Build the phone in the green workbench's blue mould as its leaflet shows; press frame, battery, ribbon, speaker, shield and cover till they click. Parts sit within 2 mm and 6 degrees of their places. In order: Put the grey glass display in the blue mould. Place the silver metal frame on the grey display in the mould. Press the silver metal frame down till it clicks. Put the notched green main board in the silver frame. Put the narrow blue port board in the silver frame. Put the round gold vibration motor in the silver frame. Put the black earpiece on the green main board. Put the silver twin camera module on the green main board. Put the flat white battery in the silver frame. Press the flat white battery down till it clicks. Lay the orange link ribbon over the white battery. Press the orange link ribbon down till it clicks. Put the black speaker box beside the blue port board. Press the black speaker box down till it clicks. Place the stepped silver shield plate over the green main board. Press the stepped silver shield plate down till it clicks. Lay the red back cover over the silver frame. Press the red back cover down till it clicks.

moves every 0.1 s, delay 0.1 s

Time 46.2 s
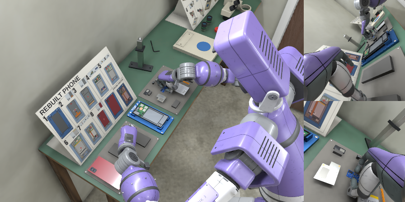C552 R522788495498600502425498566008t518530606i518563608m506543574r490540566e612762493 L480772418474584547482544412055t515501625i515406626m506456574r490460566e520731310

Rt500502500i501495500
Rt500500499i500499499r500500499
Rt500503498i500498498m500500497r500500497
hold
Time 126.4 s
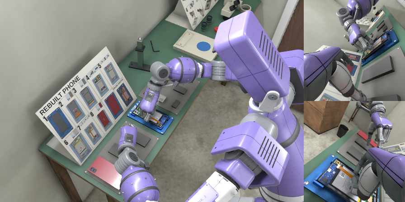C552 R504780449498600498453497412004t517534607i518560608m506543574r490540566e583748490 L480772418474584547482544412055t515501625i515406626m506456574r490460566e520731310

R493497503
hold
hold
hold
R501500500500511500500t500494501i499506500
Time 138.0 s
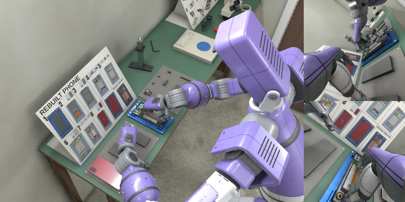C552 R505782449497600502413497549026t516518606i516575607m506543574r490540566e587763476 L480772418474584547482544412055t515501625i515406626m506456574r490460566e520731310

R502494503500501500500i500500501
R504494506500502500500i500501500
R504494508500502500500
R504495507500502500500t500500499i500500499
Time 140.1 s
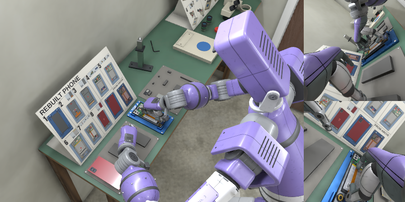C552 R505782450497600502416497554026t516519606i516575607m506543574r490540566e586764474 L480772418474584547482544412055t515501625i515406626m506456574r490460566e520731310

R501503499500496499500
R501503499500496500500i500500501
R501503499500498500500t501499501
R501501500
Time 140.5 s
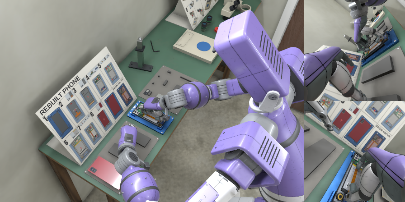C552 R505782450497600502414497551026t516519606i516576607m506543574r490540566e587764475 L480772418474584547482544412055t515501625i515406626m506456574r490460566e520731310

R501498500
R501495502t500499501
R503493505
R504494507500501500500t499500500
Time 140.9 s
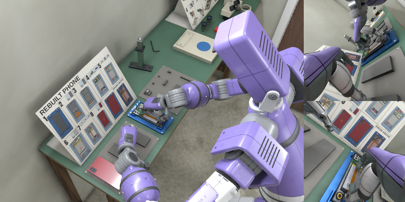C552 R505781450498600501414497550027t517518607i516576608m506543574r490540566e586763475 L480772418475584547482544412055t515501625i515406626m506456574r490460566e520731310

R504495507
R503496505500501500500
hold
R500500501
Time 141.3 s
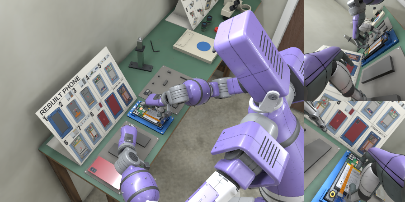C552 R507779453497600501414497552027t516518607i516576608m506543574r490540566e587763477 L480772418474584547482544412055t515501625i515406626m506456574r490460566e520731310

hold
hold
R498503497
R496505494
R496505492
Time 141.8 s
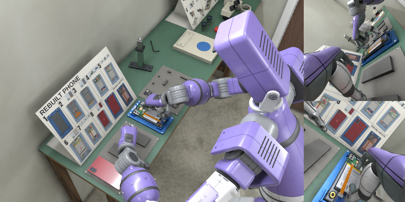C552 R507780452498600502414497552027t516518607i516576608m506543574r490540566e587763477 L480772418474584547482544412055t515501625i515406626m506456574r490460566e520731310

R496505493e496499497
R498506496
R499506499
R500506500500501500500
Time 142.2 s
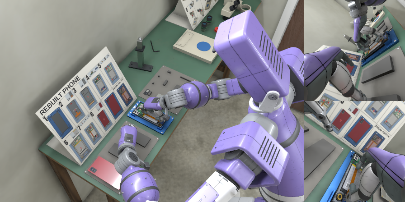C552 R505782450497600502414497552027t516518607i516575608m506543574r490540566e586763475 L480772418474584547482544412055t515501625i515406626m506456574r490460566e520731310

R500508500
R501511500
R501513500
R501514501
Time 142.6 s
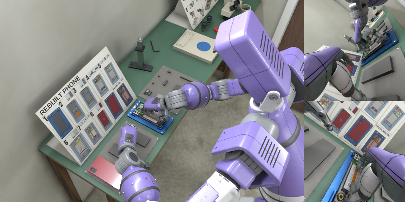C552 R505782449497600501415497552026t515519606i516576607m506543574r490540566e586764475 L480772418474584547482544412055t515501625i515406626m506456574r490460566e520731310

R501515501
Rt502498501
hold
R500510501
R501504501t503498501
R501498501
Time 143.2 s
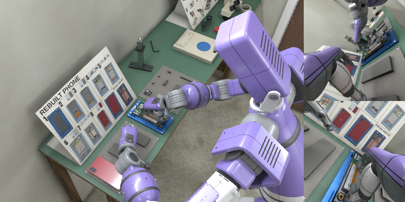C552 R505783449498600501415497552026t515519606i516576607m506543574r490540566e586764475 L480772418474584547482544412055t515501625i515406626m506456574r490460566e520731310

R501492501
R502489504
R504491507t499500500
R505493509
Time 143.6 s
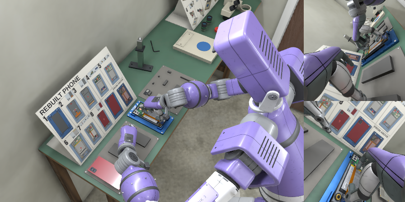C552 R506779451498600502415497552027t518518607i516576608m506543574r490540566e586763476 L480772418474584547482544412055t515501625i515406626m506456574r490460566e520731310

R505494508
R503496505t499501500
hold
hold
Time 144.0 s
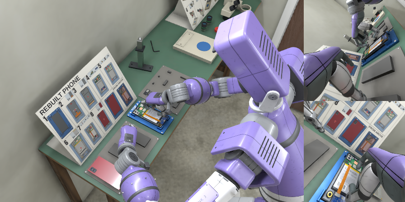C552 R508777453497600502415497552027t517518607i516576608m506543574r490540566e587763477 L480772418474584547482544412055t515501625i515406626m506456574r490460566e520731310

R500500500
R500500502500498500500
R498500510500488500500e507494517
R495500520500478500500
R494499525500473500500
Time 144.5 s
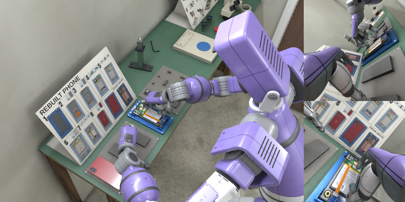C552 R507777456498600502409497542026t516518607i516575608m506543574r490540566e590760484 L480772418475584547482544412055t515501625i515406626m506456574r490460566e520731310

R493498525499472500500
R493498525499472500500
R494499526500472500500
R494499526500472500500
